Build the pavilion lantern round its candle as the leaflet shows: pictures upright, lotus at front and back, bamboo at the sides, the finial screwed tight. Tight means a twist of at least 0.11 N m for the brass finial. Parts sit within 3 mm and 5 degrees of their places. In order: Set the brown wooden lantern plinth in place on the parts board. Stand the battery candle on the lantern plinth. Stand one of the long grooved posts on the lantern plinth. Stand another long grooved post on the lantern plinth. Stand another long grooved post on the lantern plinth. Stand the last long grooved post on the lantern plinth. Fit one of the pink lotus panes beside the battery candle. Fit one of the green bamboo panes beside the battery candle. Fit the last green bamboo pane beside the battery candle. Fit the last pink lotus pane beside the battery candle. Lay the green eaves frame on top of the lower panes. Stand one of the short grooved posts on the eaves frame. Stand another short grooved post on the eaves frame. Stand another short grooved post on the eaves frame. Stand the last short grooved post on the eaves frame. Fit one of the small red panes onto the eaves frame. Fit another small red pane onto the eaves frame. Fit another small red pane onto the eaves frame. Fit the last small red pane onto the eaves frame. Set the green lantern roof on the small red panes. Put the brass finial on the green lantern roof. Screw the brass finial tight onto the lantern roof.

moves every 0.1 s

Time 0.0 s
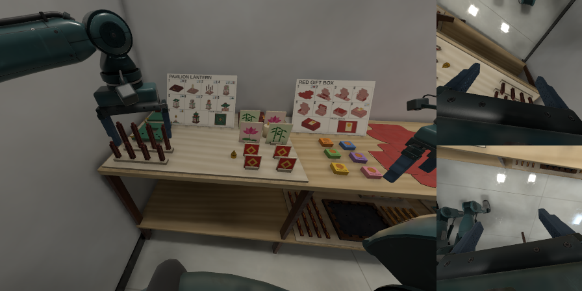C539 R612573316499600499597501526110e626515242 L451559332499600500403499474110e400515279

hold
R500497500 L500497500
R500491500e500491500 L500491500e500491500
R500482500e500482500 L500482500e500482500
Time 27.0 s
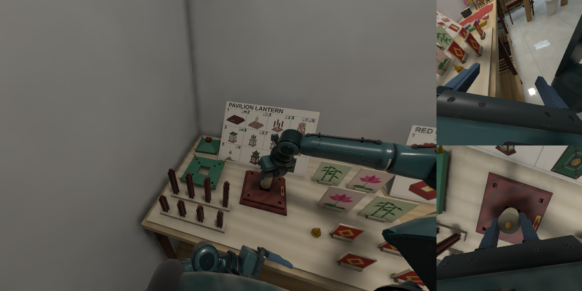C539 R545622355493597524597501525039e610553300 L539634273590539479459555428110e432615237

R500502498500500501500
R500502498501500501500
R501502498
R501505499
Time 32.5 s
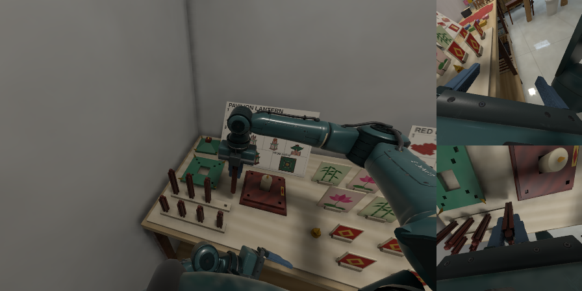C539 R514606346499600499596500473018e584553319 L539634273590539479459556428110e432615237

R532483535
R533484534
R535485532
R537487530
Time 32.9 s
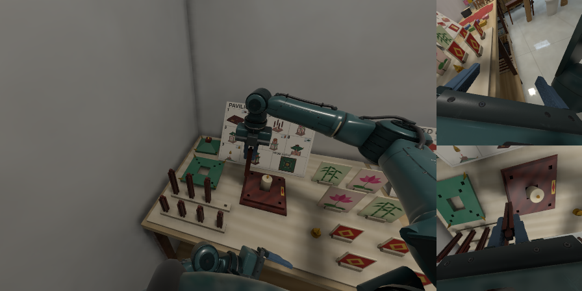C539 R528599360499600499596500473018e589549317 L540634273590539479459555428110e432616236

R541492525
R545497518
R547505508e524495485
R548511499e527498481
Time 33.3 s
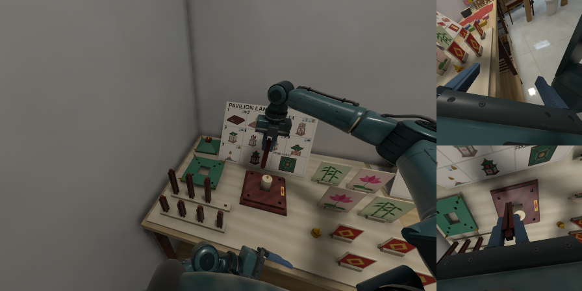C539 R546598369500600499596500473018e597547313 L540634273590539479459555428110e432615237

R545516493e527503478
R541520491e524503479
R529523493
R516522496
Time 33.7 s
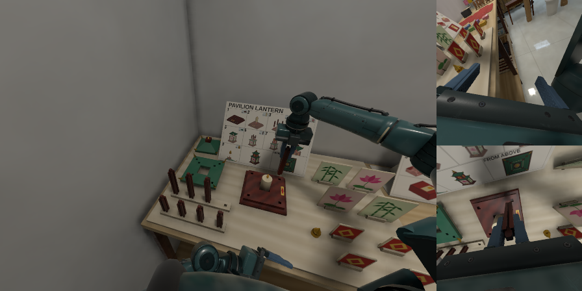C539 R563605366499600500596501473018e606548304 L539634273590539479459555428110e432615237

R505515499
R501506500
hold
hold
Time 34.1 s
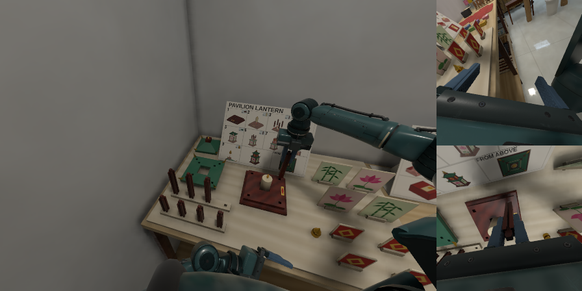C539 R564609365500600500596500473018e607549304 L539634273590539479459555428110e432615237

R500502500
R500504500
R500507499
R500509500
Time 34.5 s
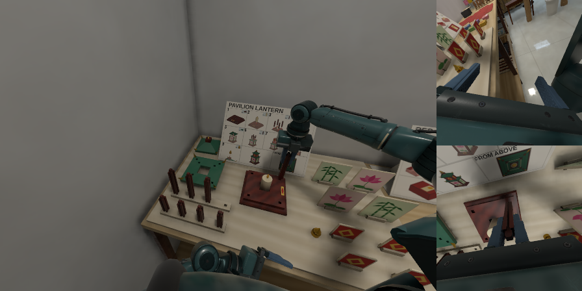C539 R564611365500600499596500473018e607550304 L539634273590539479459555428110e432615237

R500509500
R500509500
hold
R500502500
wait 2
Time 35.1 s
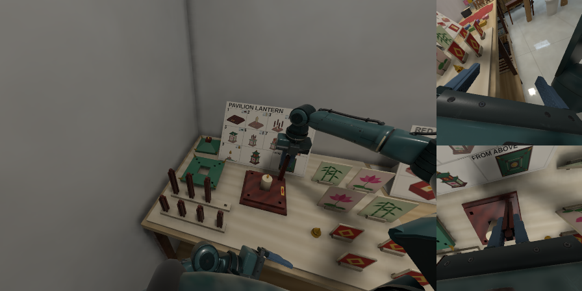C539 R564614365499600500596500473018e607551304 L540634273590539479459556428110e432615237

R500501500501500500511
hold
hold
R500500500
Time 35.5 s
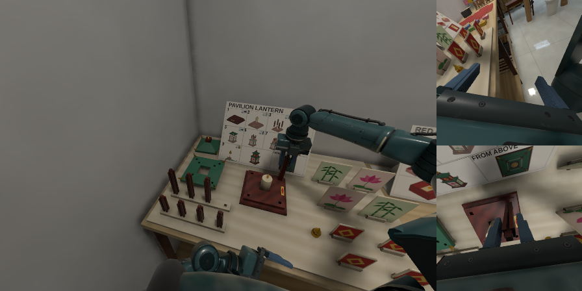C539 R564614365499600500596501473029e607551303 L539634273590539479459555428110e432615237

R500492500
R500478500
R497464499
R493457498
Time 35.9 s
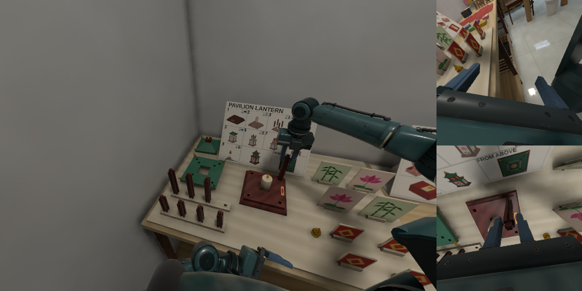C539 R564606365499600501596501473029e607549303 L539634273590539479459555428110e432615237

R484458495499500500503
R470465491
R459476487e486492514
R453484486
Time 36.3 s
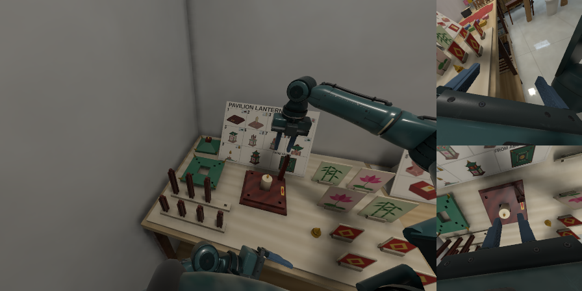C539 R553591362500600500596500473032e604545307 L539634273590539479459555428110e432615237

R452492485
R451499485500500500500
R451504485500500500504
R451507485
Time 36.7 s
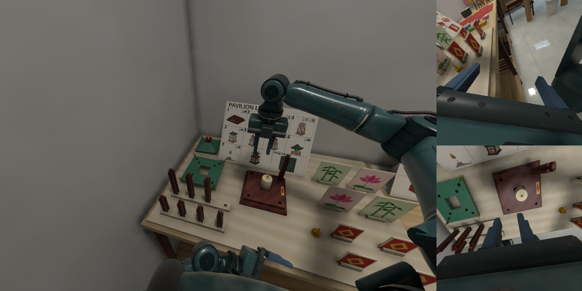C539 R532590355500600500596500472035e595546314 L540634273590539479459555428110e432615237

R452509484e472503516
R452510484e468504516
R452510485e466505515
R452511485e466506513
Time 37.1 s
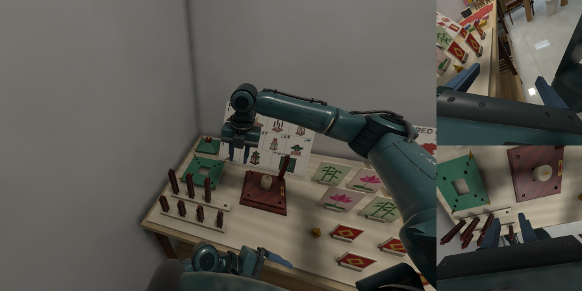C539 R512594348500600500596500473036e581548321 L540634273590539479459556428110e432615237

R452511486500500500504e463505512
R453511486
R459512487
R469513490
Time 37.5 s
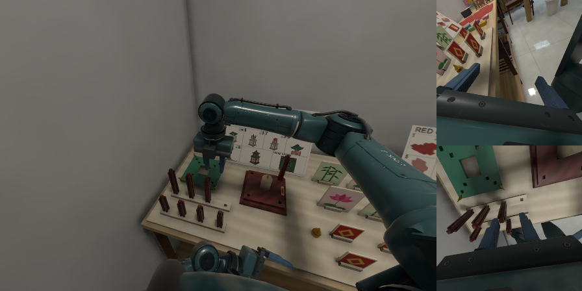C539 R492599342501600500596499472040e565550325 L540634273590539479459555428110e433615237

R482511494500500501500
hold
R499501500
hold
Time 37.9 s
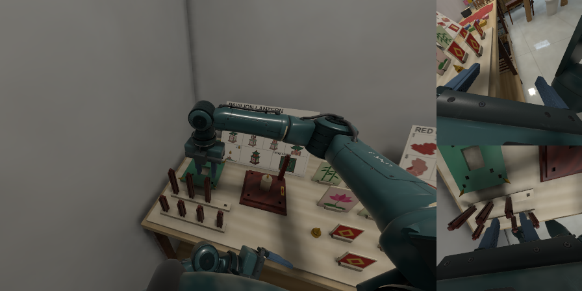C539 R488602340500600500596500472040e561552325 L539634273590539479459555428110e432615237

hold
R500519500500500500497
R500537500500500500489
R500541500
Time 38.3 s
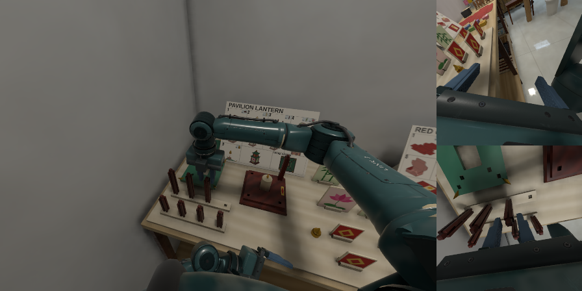C539 R488611340500600499596500472029e561556325 L539634273590539479459555428110e432615237

R500532500
R500519500
R500506500
hold
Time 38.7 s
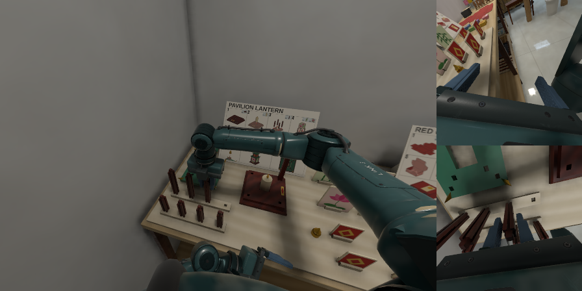C539 R488618340500600500596500472029e561560324 L539634273590539479459555428110e432615237

R500499500500500500471
R500500500
Re500496501
hold
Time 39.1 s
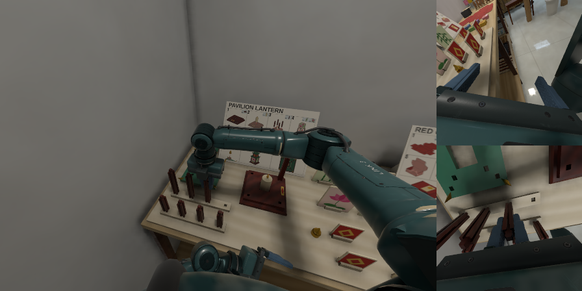C539 R488618340500600500596500472018e561559324 L539634273590539479459555428110e432615237

R500498500
R502485501
R505471504
R515463511
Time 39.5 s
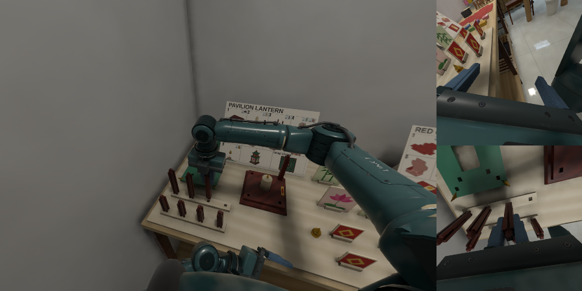C539 R489610341500600500596500473018e562556324 L540634273590539479459555428110e432615237

R527465518
R536474524
R541485527
R543495529
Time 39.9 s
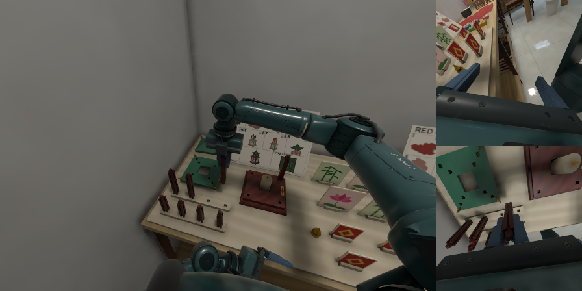C539 R505600352499600500596500473018e573551323 L539634273590539479459555428110e432615237

R544502530e526495492
R544508530e523497492
R543510530e520499492
R543512529
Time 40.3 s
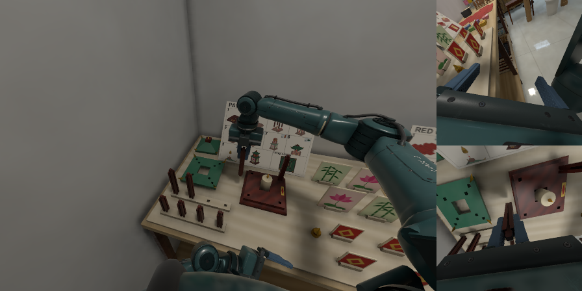C539 R523604365500600499596500472018e582550320 L540634273590539479459555428110e432615237

R541512528
R533513522
R522513515
R512508508
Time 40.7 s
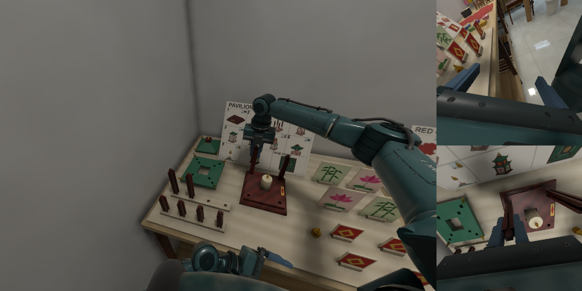C539 R535609373500600500596500472018e586552318 L539634273590539479459555428110e432615237

hold
R500500500
hold
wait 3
R499500500
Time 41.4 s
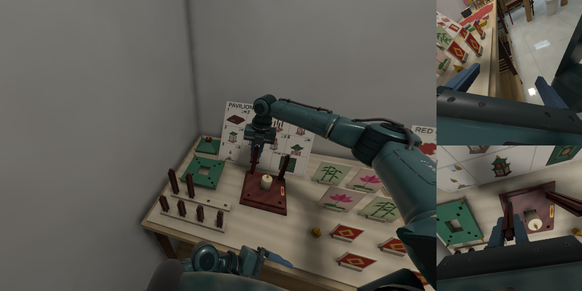C539 R536609374500600500596500472018e586552318 L539634273590539479459555428110e432615237

hold
hold
hold
R500502500
R500504500
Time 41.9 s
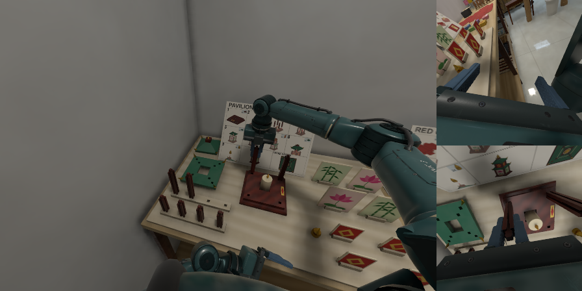C539 R535610374500600500596500472018e586552318 L539634273590539479459555428110e432615237

R500507500
R500509500
R500510500
R500509500
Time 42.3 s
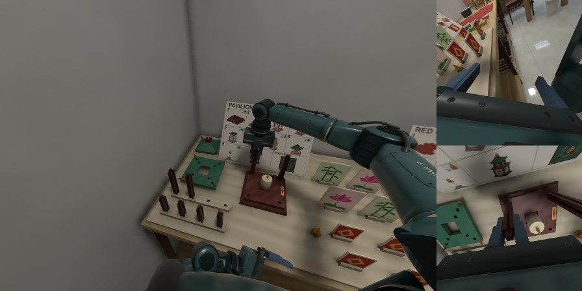C539 R535614374500600500596500472018e586553318 L539634273590539479459555428110e432615237

R500505500
hold
hold
R500502500500500500511
hold
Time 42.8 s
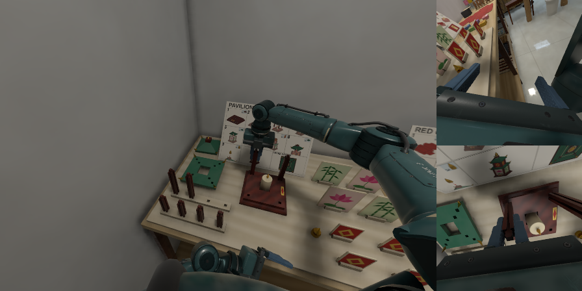C539 R535614374500600500596500472020e586554318 L539634273590539479459556428110e432615237

hold
hold
R500491500
R500477500
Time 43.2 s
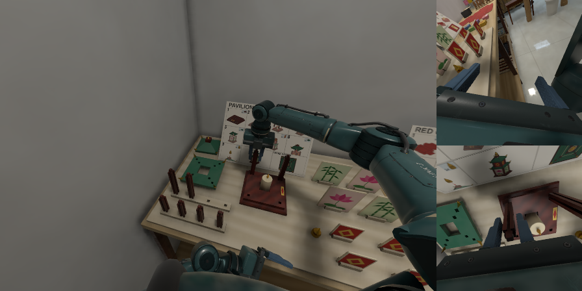C539 R535614374500600500596500472029e586554318 L539634273590539479459555428110e432615237

R498463499
R495455498e500479503
R483460493500500500503
R468474486
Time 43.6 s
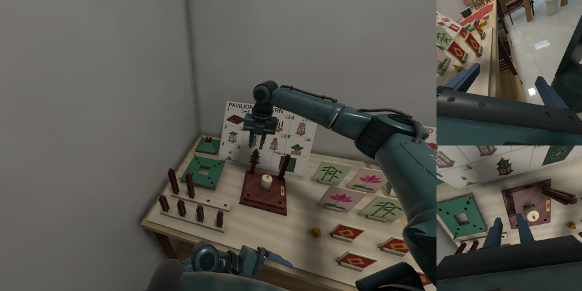C539 R532597372500600500596500472032e585546319 L539633273590539479459555428110e432615237

R456489481
R452497480
R451501479500500500503
R452502479e471501509
